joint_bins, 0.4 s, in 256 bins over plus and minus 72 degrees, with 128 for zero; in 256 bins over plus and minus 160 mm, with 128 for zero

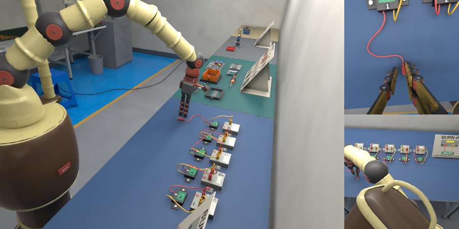R joints -44 51 5 75 6 54 -137, 523 512 50, -11 0 -99, -5 -100 0, 20. Torso joints 203. Base. Camera 846 -488 639, -31 81 -50, 92 39 5

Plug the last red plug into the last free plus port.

128 129 129 128 127 127 120 39 128 128 128 128
